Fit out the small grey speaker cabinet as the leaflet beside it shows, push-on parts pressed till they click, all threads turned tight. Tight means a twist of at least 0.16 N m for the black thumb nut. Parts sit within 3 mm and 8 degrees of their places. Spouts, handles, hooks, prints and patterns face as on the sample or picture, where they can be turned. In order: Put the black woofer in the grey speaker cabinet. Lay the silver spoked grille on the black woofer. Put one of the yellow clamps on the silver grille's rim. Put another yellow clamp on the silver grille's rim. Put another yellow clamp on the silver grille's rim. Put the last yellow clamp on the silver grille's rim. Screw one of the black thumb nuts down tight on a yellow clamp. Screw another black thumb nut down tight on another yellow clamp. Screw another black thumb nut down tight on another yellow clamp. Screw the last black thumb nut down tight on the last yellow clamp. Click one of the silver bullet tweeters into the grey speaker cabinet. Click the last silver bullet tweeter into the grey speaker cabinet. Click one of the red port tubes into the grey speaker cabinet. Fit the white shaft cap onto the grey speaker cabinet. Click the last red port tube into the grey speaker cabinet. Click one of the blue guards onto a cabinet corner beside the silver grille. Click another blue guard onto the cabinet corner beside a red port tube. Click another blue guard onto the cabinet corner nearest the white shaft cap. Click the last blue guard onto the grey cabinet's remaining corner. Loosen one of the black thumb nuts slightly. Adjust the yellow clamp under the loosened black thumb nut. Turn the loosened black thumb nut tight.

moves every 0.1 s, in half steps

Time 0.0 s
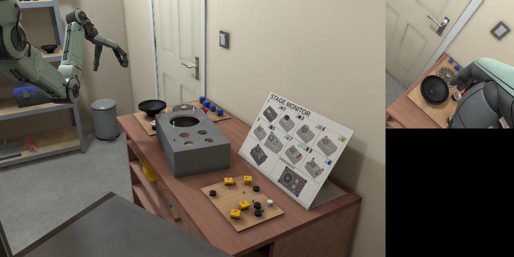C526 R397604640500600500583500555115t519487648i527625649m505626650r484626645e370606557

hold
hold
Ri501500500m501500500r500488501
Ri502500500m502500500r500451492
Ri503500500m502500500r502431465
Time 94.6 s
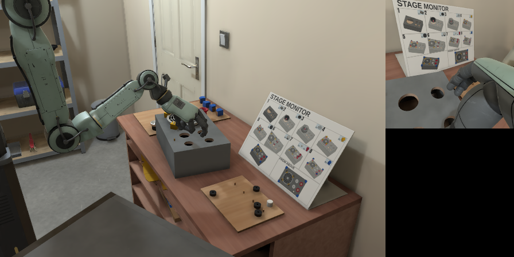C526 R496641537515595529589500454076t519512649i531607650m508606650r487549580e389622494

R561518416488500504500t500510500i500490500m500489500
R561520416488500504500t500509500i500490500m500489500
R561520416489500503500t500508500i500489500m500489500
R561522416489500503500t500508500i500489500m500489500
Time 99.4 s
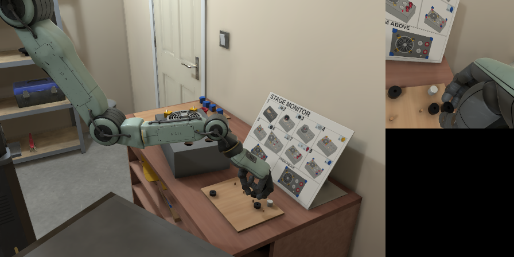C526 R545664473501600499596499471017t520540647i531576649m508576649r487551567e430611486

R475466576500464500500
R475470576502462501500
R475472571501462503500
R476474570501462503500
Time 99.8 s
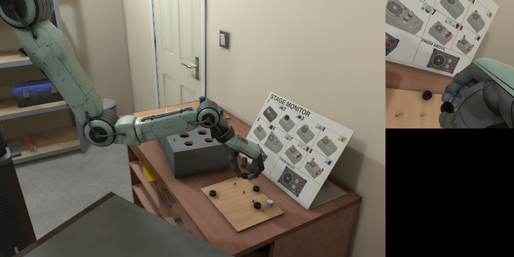C526 R539657488500600499600500499017t520540647i531576649m508576649r487552567e424613489

R474476569502464501500
R474476569502464501500
R478478566502462501500
R478478566502462501500
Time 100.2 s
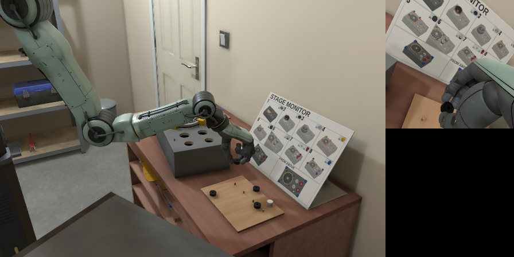C526 R534652503501600499596500526017t520540647i531576649m508576649r487552567e422614491

R478478566502464501500
R478480566502464501500
R478480566502462501500
R477480564502462501500
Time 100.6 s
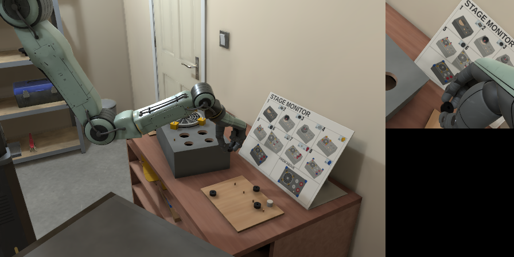C526 R529648518501600499585500552017t520540647i531576649m508576649r487552567e423614493

R477480564502464501500
R479482565502464501500
R478482566500464500500
R476482565500464500500
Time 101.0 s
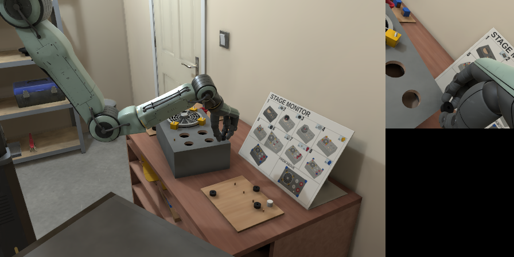C526 R524644532501600499568500573017t520540647i531576649m508576649r487552567e425613496

R475482567502464501500
R478482566501464503500
R477484568501464503500
R476484570502464501500
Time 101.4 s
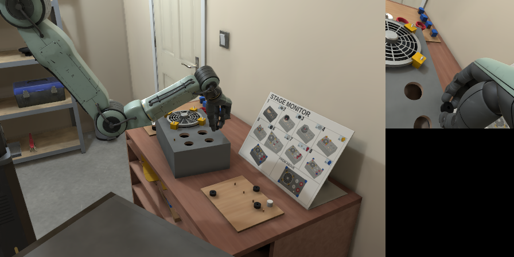C526 R519640547500600499545501589017t520540647i531576649m508576649r487552567e429611500

R475484571502464501500
R474484573502464501500
R472486577500464500500t501507499m500495498
R472488579500464500500
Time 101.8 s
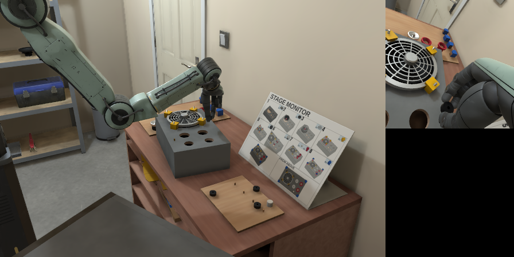C526 R513637564501600499519501598017t520539648i531575649m508575649r487552567e434607507

R472492579502466501500
R474500573502470501500
R481512550502478501500t501509498i499495499
R491520523500488500500
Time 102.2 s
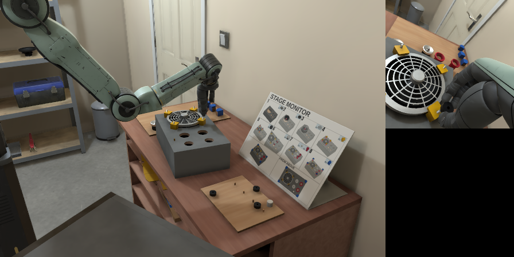C526 R508638577500600499498501600017t520539648i530575649m508575649r487552567e437604514

R496514507500494500500
hold
hold
R501500498
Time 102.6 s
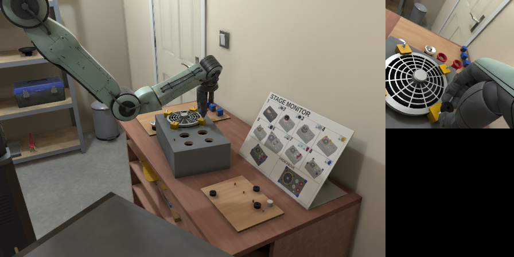C526 R508639577500600499497501600017t520539648i530575650m508575649r487552567e437603514

R501504498
R499508497
R499510497502502501500
R501510498
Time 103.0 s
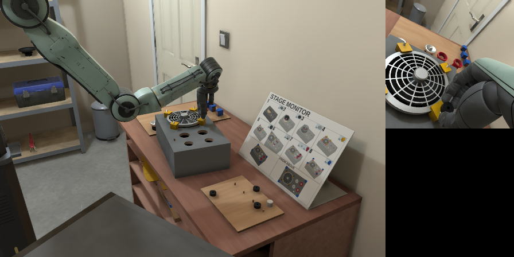C526 R508641577500600500498500600017t520539648i530575650m508575649r487552567e437604514

R500510500
R500510500
R500510500
R500510500
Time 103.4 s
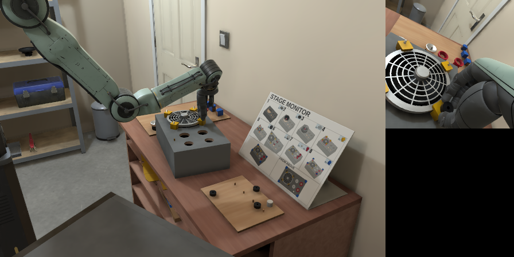C526 R507643577500600500498500600017t521539648i530575650m508575649r487552567e437604514

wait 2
Rt500509497m500496499
Rt500504499i500498500m500498500
R500504500t500500501i500501500m500501500
Rt500499500
Ri500501500
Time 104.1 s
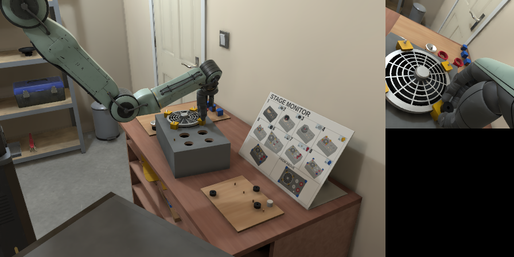C526 R507643577500600500498500600019t520538649i530576650m508576649r487552567e436604514

Rt500499499i500501500m500501500
Rt500499500i500502500m500502500
R500500500t500494500i500505500m500506500r500499501
R503498502t500493500i500505500m500506500r500498506
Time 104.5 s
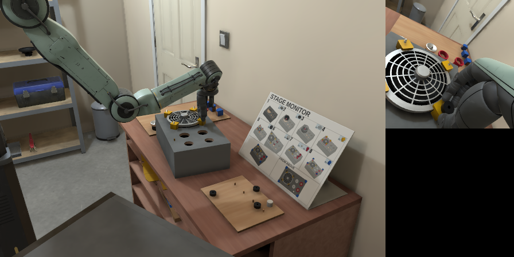C526 R507644577500600500498500600024t520536648i531579650m508579649r487551567e436604514

R512496515t499494500m500504501r500499507
R519494523501500498500r500499507
R499494513r500499506
R471498501r500499505
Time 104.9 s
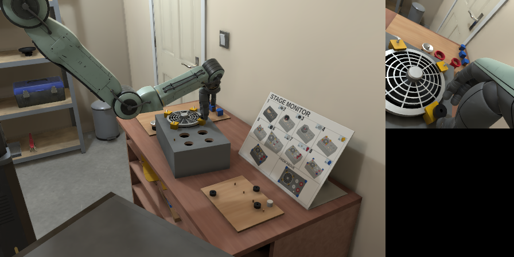C526 R509643580500600500498500600035t519529649i531582650m508583650r487549576e438603515

R460500508
R465498526
R483500539t502503500r500500501
R506502544
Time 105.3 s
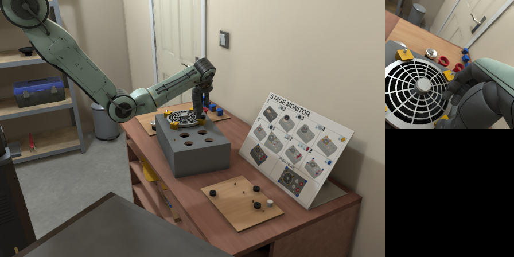C526 R503643584500600500498500600037t520527649i531582650m508583650r487549579e434605516

R526502535t500504500
R538500519
R543498496t496501500
R538500476t496499500
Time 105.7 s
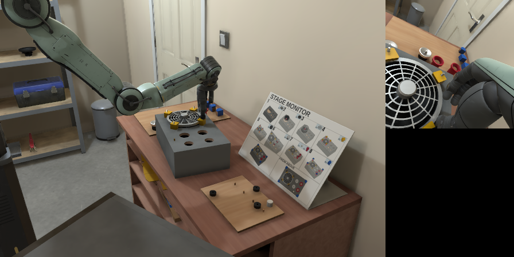C526 R509643589500600500498500600030t521533649i531582650m508583650r487549580e440600520

R520500463t496497500
R503500457t498496500
R483500463t500495500
R466502475
